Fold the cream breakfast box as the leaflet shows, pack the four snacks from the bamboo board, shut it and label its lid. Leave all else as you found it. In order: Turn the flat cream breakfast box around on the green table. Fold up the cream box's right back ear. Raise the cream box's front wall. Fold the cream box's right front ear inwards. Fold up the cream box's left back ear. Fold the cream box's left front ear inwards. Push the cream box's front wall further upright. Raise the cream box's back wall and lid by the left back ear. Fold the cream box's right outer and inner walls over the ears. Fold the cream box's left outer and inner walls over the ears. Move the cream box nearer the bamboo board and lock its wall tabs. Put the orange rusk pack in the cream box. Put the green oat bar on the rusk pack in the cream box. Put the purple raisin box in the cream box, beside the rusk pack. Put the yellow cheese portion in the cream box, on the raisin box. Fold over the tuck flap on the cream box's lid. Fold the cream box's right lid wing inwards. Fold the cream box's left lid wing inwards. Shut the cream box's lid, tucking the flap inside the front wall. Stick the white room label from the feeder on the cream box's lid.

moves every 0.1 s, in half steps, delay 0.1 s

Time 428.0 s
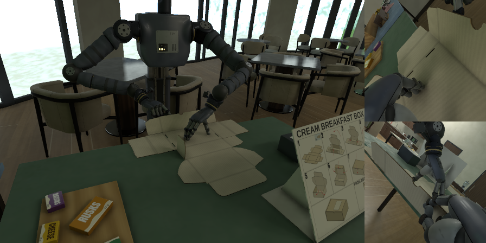C526 R479625509532592476574460446000t533578594i528606623m505541564r490537559l478537555e367571524 L522630480503599486592503540096t515512623i521394624m504394626r488393622l472395602e588570558

R518472448521490532500i500508497 Lm500493500
R521482443520486531500i500508497
R521490437517484528500i500509497
R520498436515482522500
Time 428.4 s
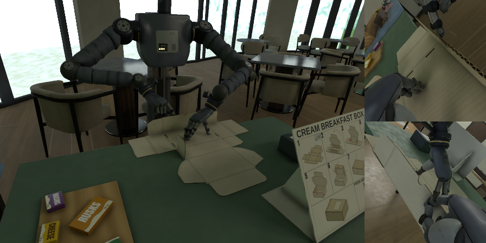C526 R482620501512599492585485449000t533578594i529608622m505541564r490537559l478537555e376564507 L522630480503599486592503540096t515512623i521394624m504394626r488393622l472395602e588570558

R520508436511482517500 Lm500492499
R518516440506484513500i500507497
R517522447505486509500i499507497
R510518461504492504500i499505498 Lt503497501
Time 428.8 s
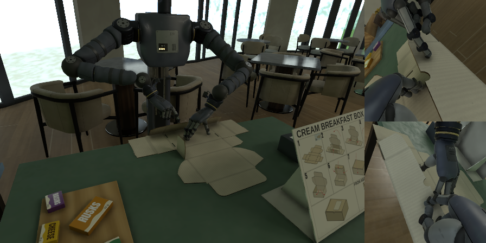C526 R485621489501600500593499463000t533578594i531610621m505541564r490537559l478537555e383559499 L522630480504599487592502540096t515513623i521394624m503390624r488393622l472395602e588570557

Ri497506498 Lm501497500
R502514485i497508497 Lm502499501
Li501500500
Ri496509497 Lt504496501m502500501
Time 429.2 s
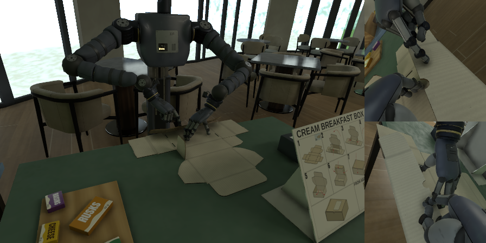C526 R486621488502600500594498465000t533578594i532608622m505541564r490537559l478537555e383558498 L522630480504599486592502540096t514513623i521394624m503390625r488393622l472395602e588570557

Lm502501501
R489502502500500506500i495510496 Li501500500m503502501
R471488521498496504500i494510496 Lt504494502
R453484529499494501500i495507497 Lm502503502
R438490530500494500500i496502499 Lt503492502m502504502
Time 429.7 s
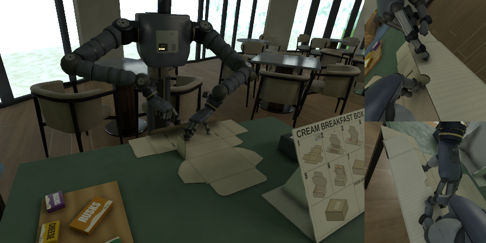C526 R480618493502600499595498469000t533578594i527618618m505541564r490537559l478537555e377555501 L522630480504599487592502540096t516514622i522395624m504390624r488393622l472395602e588570557

R423500519501494499500i498499500 Lt503492502i500499500
R413508506501494499500i498498501 Lt503491502m502505502
R408514489501496499500 Lm502506502
R410518476500496500500i500499500 Lt502492502m501507502
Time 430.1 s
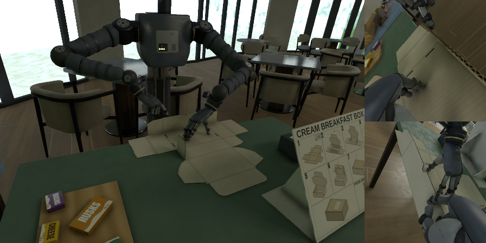C526 R465618496503600499596496473000t533578594i525617619m505541564r490537559l478537555e363546512 L522630480504599487592502540096t516513622i522394624m504390625r488393622l472395602e588570557

R437514476i503494502 Lt502494501m501508502
Ri504494502 Lt502495501m501509502
R497504494
Lm502510503
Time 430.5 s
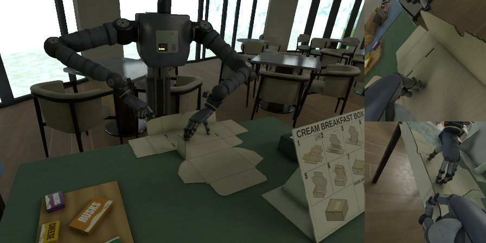C526 R455620493504600499597496475000t533578594i528611621m505541564r490537559l478537555e358542516 L522630480504599487592502540096t515513622i521394624m504390625r488393622l472395602e588570557

Lt502495501i499500500
Lm502511503
hold
Lm502512502
Lm502513502
Lt501494501
Lm502514503
Li500499500
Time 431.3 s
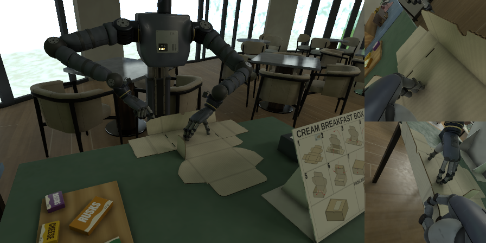C526 R454620493503600499597496474000t533578594i529610621m505541564r490537559l478537555e358542516 L522630480504599487592502540096t515513622i521395624m504391625r488393622l472395602e587570557

Lm502515503
Li501499500
hold
Lm502515502
Lm502516502
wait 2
R491502490500496500500
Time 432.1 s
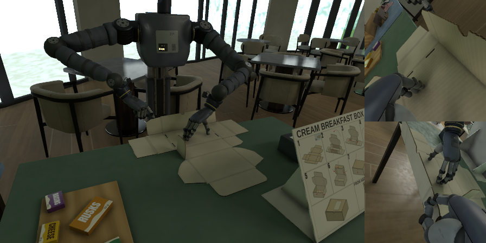C526 R454620493503600499597496474000t533578594i529610621m505541564r490537559l478537555e358542516 L522630480504599487592502540096t515513622i521394624m504392625r488393622l472395602e587570557

R473504479500492500500 Lm502516503
R473502468500490500500
R485498460500490500500e505486490 Lt500494502m502517503
R505494455503490500500 Lt500494501m502517502
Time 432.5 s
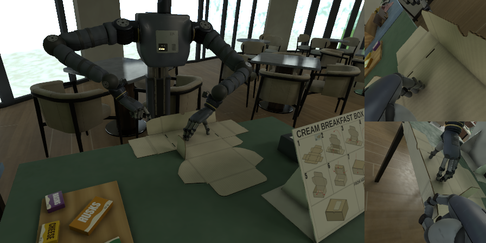C526 R450620488504600499598496480000t533578594i529610621m505541564r490537559l478537555e358539516 L521630480504599486592502540096t515513622i521394624m504393625r488393622l472395602e587570557

R519490450501488501500
R532492452500486500500
R545494454500484500500
R556498460500482500500
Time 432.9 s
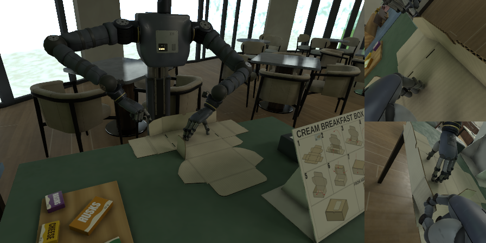C526 R454619479504600500599496490000t533578594i529608622m505541564r490537559l478537555e364541508 L521630480504599486592502540096t515513622i521394624m504393625r488393622l472395602e587570557

R565504465500480500500
R570510479500478503500
R571516495500476503500i500503499e563518453
R566518510500478503500 Lt501495501
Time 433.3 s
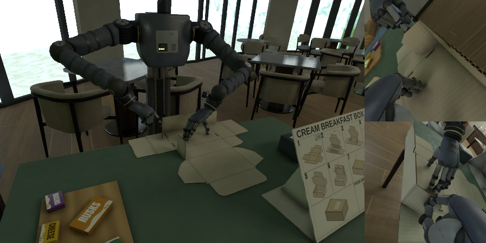C526 R468619473503600500600497506000t533578594i528608622m505541564r490537559l478537555e377546498 L521630480504599487592502540096t515512622i521394624m504393625r488393622l472395602e587570557

R558520522498480504500
R545518532498482504500i501503499 Lm503517502
R532516535500484503500
R521514535501486501500
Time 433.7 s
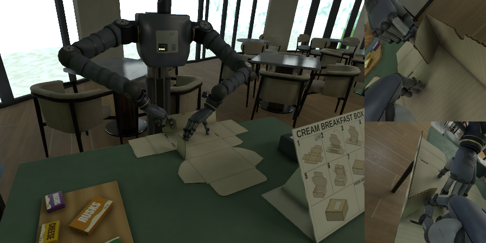C526 R479623479500600500598500520000t533578594i528610621m505541564r490537559l478537555e385549493 L521630479504599487592502540096t515512622i522394624m504393625r488393622l472395602e587570557

R513514535500488500500
R506512527500492500500i501501500
hold
hold
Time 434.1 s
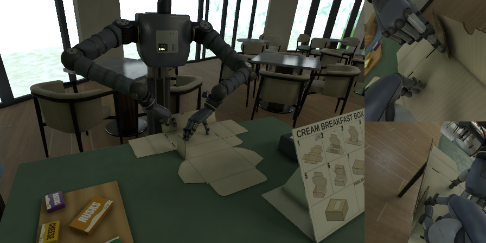C526 R481625486500600500596500527000t533578594i529611621m505541564r490537559l478537555e386550493 L521630479504599486592502540096t515512622i522394624m504394625r488393622l472395602e587570557

hold
Ri501501500
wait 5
Ri500499500
hold
Ri500500499
Lm502517503
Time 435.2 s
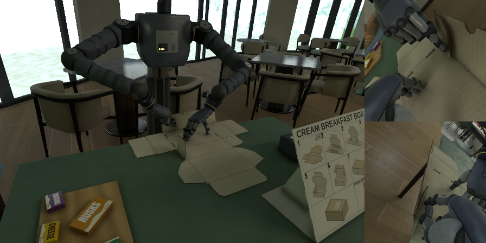C526 R481625486500600500596500527000t533578594i529612621m505541564r490537559l478537555e386550493 L521630479504599487592502540096t515512622i522394624m504394625r488393622l472395602e587570557

Ri500499500
Ri500497500
hold
hold
Lm502516502
Ri500501500
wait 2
Ri501499501
hold
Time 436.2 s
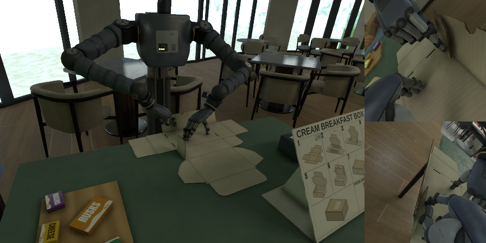C526 R481625486500600500596500527000t533578594i528610621m505541564r490537559l478537555e386550493 L521630479504599486592502540096t515512622i522394624m504394625r488393622l472395602e587570557

hold
Ri500498501
Ri500499501
hold
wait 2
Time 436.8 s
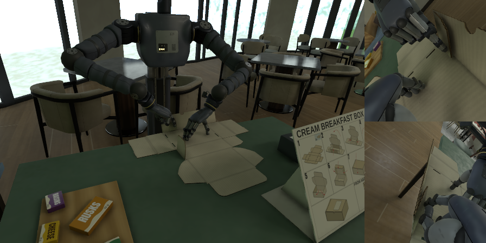C526 R481625486500600500596500527000t533578594i529609622m505541564r490537559l478537555e386550493 L521630479504599486592502540096t515512622i522394624m504394625r488393622l472395602e587570557

hold
Ri500501500
Ri500501499 Lm502516501
hold
Ri501501499
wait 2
Lm501513502
Lm501512502
Lm501511503
Lt502495501m501510503
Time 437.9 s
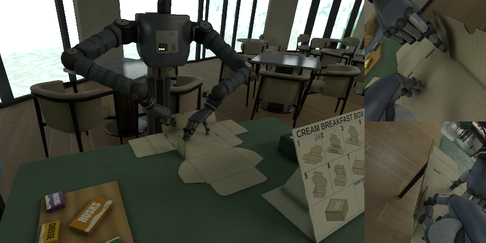C526 R481625486500600500596500527000t533578594i529610621m505541564r490537559l478537555e386550493 L521630480504599487592502540096t515512622i522394624m504397625r488393622l472395602e587570557

hold
R503492494 Lm501509503
R506464489 L507528505
R509438483e498468491 L507522505
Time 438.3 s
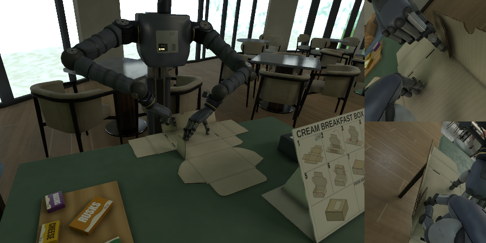C526 R481622485500600500596500527000t533578594i529610621m505541564r490537559l478537555e386549493 L522630480503599486592502540096t515511622i522394624m505396626r488393622l472395602e588570557

R512428484500504500500i499500500e495462491 L504512504m501508502
R515434487500510500500e495468494 L506496503
R519448494500518497500e499478496 L513478502504496496500m501508502
R523466498499524496500 L524462503504494499500t500502501m500505501
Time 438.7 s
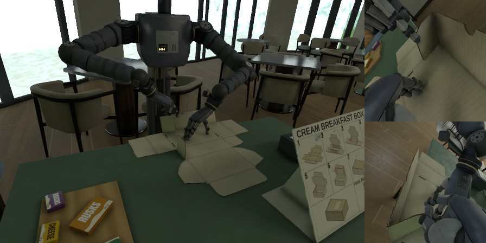C526 R484608482501600499598499520000t533578594i528610621m505541564r490537559l478537555e385542491 L523628480505599488591500541094t516507623i522394624m505403628r488393622l472395602e589569557

R530484503496530496500 L542456505503490503500t499503500m499494498
R534496504496534496500 L565462509501486504500t499503500m499491497
R537502504497536494500 L587472515503482506500t499503500m499492498
R535504503496538493500 L598478519504480507500
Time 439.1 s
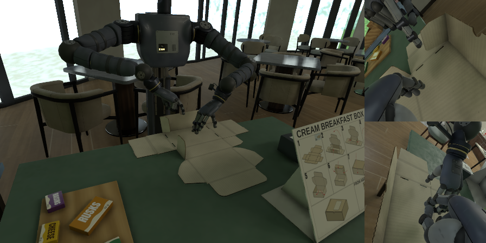C526 R491606483504600497600496496000t533578594i528610621m505541564r490537559l478537555e388543490 L536620482503600490587502549096t515511623i522394624m504395625r488393622l472395602e596564564

R535504503496538493500 L602480520502480509500
R534504504496538493500 L602480520502480509500m500499500e537470558
R535504503495538494500 L604480519504478507500
R535504503495538494500i501500500 L604480519504478507500
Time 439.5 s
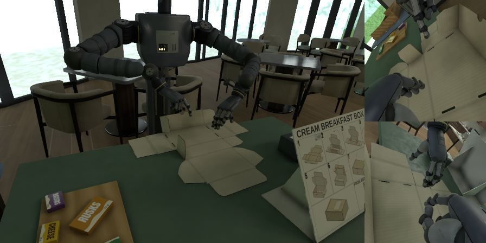C526 R500607483507599491593490466000t533578594i528610621m505541564r490537559l478537555e393551490 L560614487497600493576507564096t515512623i522394624m504394626r488393622l472395602e604558577

R535504503496538493500 L602484520504480507500
R535502503496538493500 L588484517503482506500
R535502503497536494500 L549490509501490504500
R530502503496532496500e548532499
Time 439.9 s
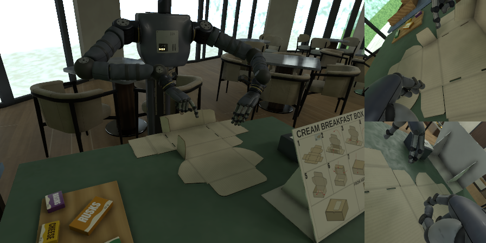C526 R507607484509599487582485445000t533578594i529610621m505541564r490537559l478537555e402561491 L575611490494600493569509572096t515513623i522394624m504394625r488393622l472395602e608555585

R517502501497520497500
hold
L500500500
hold
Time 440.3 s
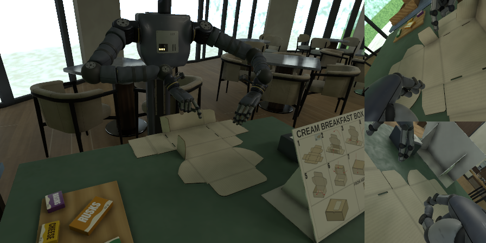C526 R509607484509599486576484438000t533578594i529610621m505541564r490537559l478537555e406563491 L575612490494600494569509571096t515513623i522394624m504394625r488393622l472395602e608555585

hold
hold
R499500501
hold
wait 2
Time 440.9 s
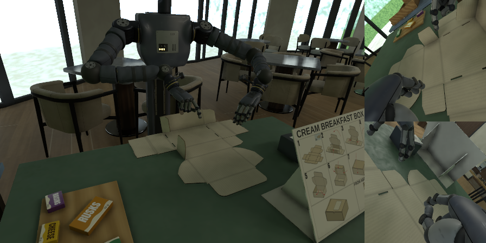C526 R509607484509599485577484438000t533578594i529610621m505541564r490537559l478537555e405563491 L575612490494600494569509571096t515513623i522394624m504394625r488393622l472395602e607555585

Lt501499500
Lt523485503i500492496m500495499r500499499
Lt552455494i502478488m500485497r499490496l499498499
Lt558426475i504472482m500471491r498484493l495492494
Lt531411457i504476481m500462481r496473485l491486488
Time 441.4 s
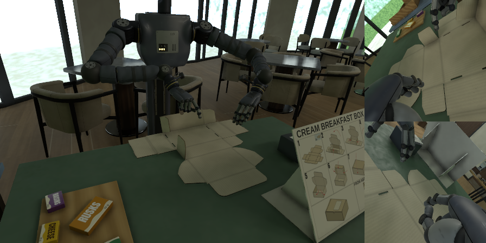C526 R509607484509599486577484438000t533578594i529610621m505541564r490537559l478537555e405563491 L575612490494600494569509571091t553487623i523379617m504383624r487387620l471394601e607555585

Lt492423456i503486488m500474484r496472480l490485486
Lt477454473m500488491l493489489
Lt485484492i501495495m500494494r499495496l496495494
Lt493500503i501501501m500510508r500506505l498497497
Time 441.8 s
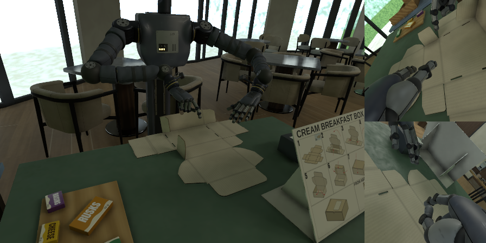C526 R509607484509599486577484438000t533578594i529610621m505541564r490537559l478537555e405563491 L575612490494600494569509571029t562399576i526360601m504352607r483357600l462381590e607555585

Lt494509511i502514512m501562520r502536520l500511507
Lt487515516i503520516m501603493r505585507l507552513
Lt478519514i502520514m501592450r507596464l516580487
Lt479512508i501513507m500548443r505564439l515566459
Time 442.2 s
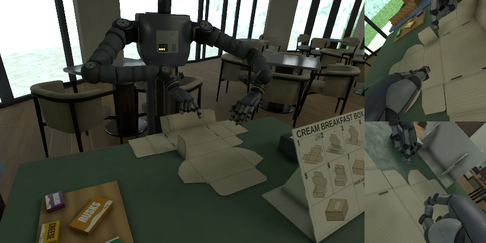C526 R509607484509599486577484438000t533578594i529610621m505541564r490537559l478537555e405563491 L575612490494600494569509571000t551410590i529378616m505435617r486421619l465414604e607555585

Ll512529453
Lt496503501i500502500r500500480
Lt500503501i500501500m500499494r500500495
Rt500500501i499500500 Lt500503501i501499499l500500497
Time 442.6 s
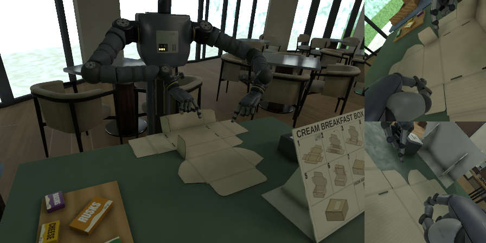C526 R509607484509599485577484438000t533578594i529610621m505541564r490537559l478537555e405563491 L575612490494600494569509571000t533419595i528391623m505461569r490462560l478463556e607555585

Rt499490511i498499501m500498507r500499502 Lt500502500i501497498r500500499
Rt495463528i495498502m500503531r500497518l501496506 Lt500501499i501496498
Rt490435531i494496503m499526554r498513549l501501532 Lt499501499
Rt486424518i494496502m498559552r496549560l497528552
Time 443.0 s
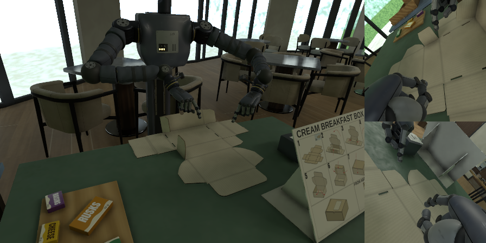C526 R509607484509599485577484438001t531558614i526609622m506539583r490534569l479535558e405563491 L575612490494600494569509571000t534422594i529393624m505460564r490463559l478463554e607555585

Rt486442502m499556530r497571542l491566540
Rm500536508r499558515l493566516
Rm500519500r501525500l497542495
Rt499496499r501509498l501512495
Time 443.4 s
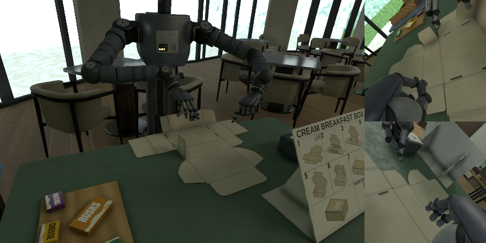C526 R509607484509599486577484438096t516490624i521606624m504597626r487602623l472597606e405563491 L575612490494600494569509571000t532422594i529393624m505460564r490463559l478463554e607555585

Rl501504498
Rr500503499l501501500
hold
R500502500l500501500 L503502500
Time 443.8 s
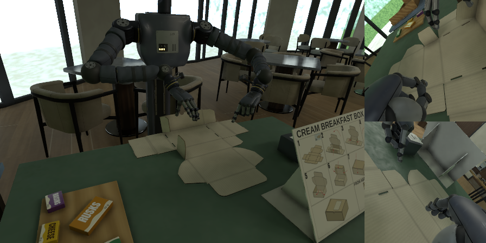C526 R509607484509599485577484438096t515488623i521606624m504606626r488607622l472603603e405563491 L575612490494600494569509571000t532422594i529393624m505460564r490463559l478463554e607555585

R500524500 L525524504494492505500
R501550501 L551548508485484511500
R501562501 L560558510482480513500
R500558500 L555558507482482513500
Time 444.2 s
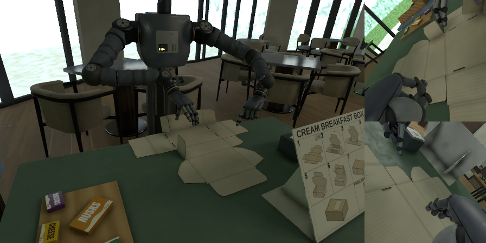C526 R509616484509599486577484438096t515488623i521606624m504606626r488607621l472603603e405567493 L583620490488598485561519577000t532422594i529393624m505460564r490463558l478463554e607559591

R497552500 L541556503485488511500
R499544501e502514509 L526552498488490508500e486532505
R500532500 L512548495490494507500
R500524500 L502544493491498505500
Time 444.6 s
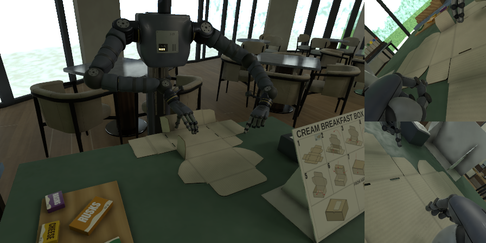C526 R509625484509599485577484438096t515488623i521606624m504606626r488607621l473603603e406571495 L590631490483595475554531579000t532422594i529393624m505460564r490463558l478463554e603566593

R501520501 L497534494496498504500
R500514500 L496520496497498503500
R499508499 L497508497
Li500497498
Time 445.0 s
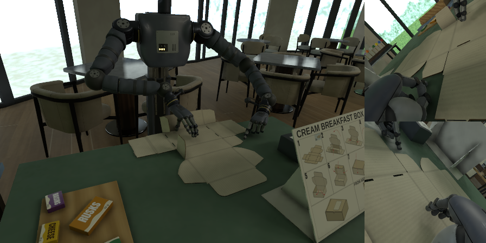C526 R509628484509599486577484438096t515487623i521606624m504606626r488607621l473603603e406572496 L589636489481594472552534578000t532422594i529393624m505460564r490463558l478463554e601570592

Li500497498
Li500496497
Li500496497
R497508500 Li501496496
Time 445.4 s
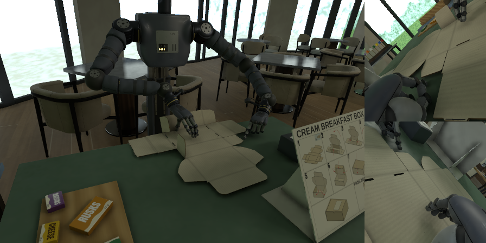C526 R509628484509599486577484438096t515487623i521606624m504606626r488607621l473603603e406572496 L589636489481594472552534578000t532422594i528393624m505460564r490463558l478463554e601570592

R497512500 Li501496495
R497512500 Li501495496
R499512499 Li500499499
Li500502502
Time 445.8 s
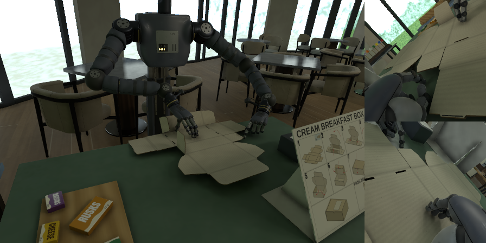C526 R509629484509599486577484438096t515487623i521606624m504606625r488607621l473603603e406572496 L589636489481594472552534578000t532422594i529388619m505460564r490463558l478463554e601570592

R497510500t500502501 Li500502502
Rt501502501 Li500501501
hold
Rt501503501
R497514500 L492500494
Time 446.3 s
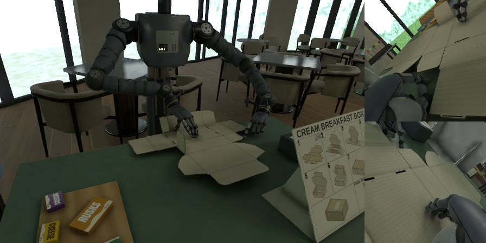C526 R509629484509599486577484438096t514487623i521606624m504606625r488607621l473603603e406572496 L589636489481594472552534578000t532422594i529390621m505460564r490463558l478463554e601570592

L482500489
R496516498t502503501 L476498489496502501500
Rm501500500 L476492489493502504500
Rt502504501 L477486486493500507500
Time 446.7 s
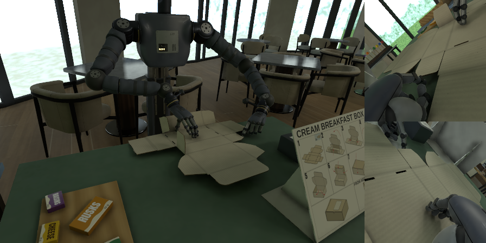C526 R509629484509599486577485438096t514487622i521606624m504606625r488607621l472603603e406572496 L585635487480593469553537577000t532422594i529391622m505460564r490463558l478463554e600572591

L478480485491502508500
Rm501500500 L474470480493508504500i501497499
Rt503505502 L471462477497514500500i502496499
L467456473504520496500i502496498e512474462
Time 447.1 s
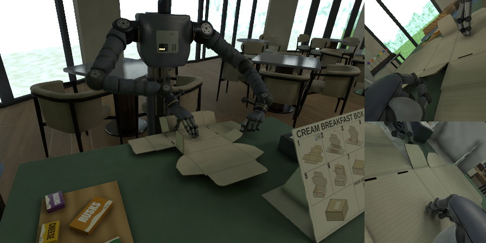C526 R509629484508599486577485438096t514486622i521606624m504607625r488607621l472603603e406572496 L580629483475591466555542572000t532422594i527392622m505460564r490463558l478463554e600572590

R497516500t504506502 L467458470513522491500i503496498
Rt504506502 L472458469518522484500
R497516500499500499500t504507502 L467464470521520481500
L462472470522516480500
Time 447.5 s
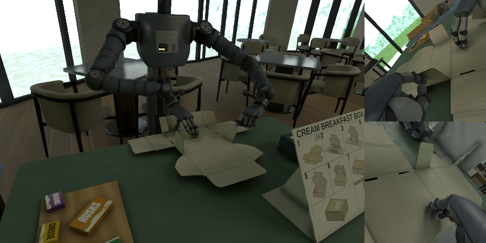C526 R509629484508599486577485438096t514486622i521606624m504607625r488607621l472603603e406572496 L573620478480596480569528567000t532422594i530389621m505460564r490463558l478463554e601564578

Rm500499500 L455480468521512478500i500499500
Rt505508502 L450492469518506478500
Rm500498501 L449504471515502481500
Rt505509502 L456516475510500488500
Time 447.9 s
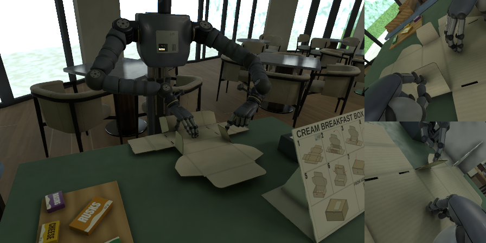C526 R509629484508599486577485438096t514486622i521606624m504608625r488607621l472603603e407572496 L564618473494600494575508565000t532422594i529390621m505460564r490463558l478463554e599560565

L464526481507500493500i500499500
Rt505508502m500497501 L474532486
Rt505506501m500496501 L484532488i499500500e487508485
Rt505504501 L493524493i499499499
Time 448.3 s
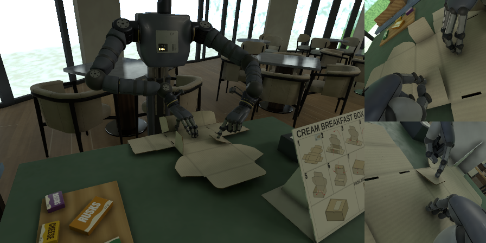C526 R509629484508599486577485438096t514487622i521606624m504608625r488607621l472603603e406572496 L557624470497600498576503565000t532422594i529389621m505460564r490463558l478463554e595562560

Rm500496501
Rm500496501 Li500500499
hold
Rt506505501m500496500 Li500501500
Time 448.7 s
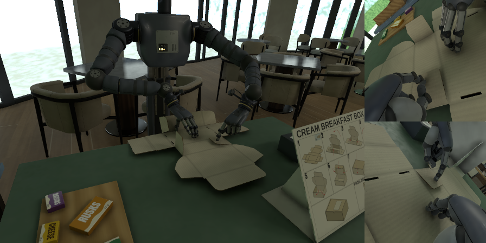C526 R509629484508599486577485438096t514487622i521606624m504607626r488607621l472603603e407572496 L557625469497600498576504565000t532422594i529389620m505460564r490463558l478463554e595562559

Li500501501
hold
L503504497i500501501
hold
